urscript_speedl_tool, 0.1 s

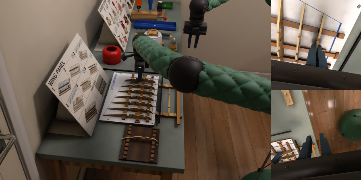R 308 711 1305, 0 100 -1, 99 0 -12, 21. L 40 851 1197, 0 100 0, 12 0 99, 3. Camera 878, 1 61 79, 100 -2 0

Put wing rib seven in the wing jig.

speedl(in_tool([-0.002, -0.004, 0.002, 0.00, 0.00, 0.00]), a=5) # right
rq_move(207) # right
speedl(in_tool([0.001, 0.003, 0.021, 0.00, 0.00, 0.00]), a=5) # left
rq_move(255) # left
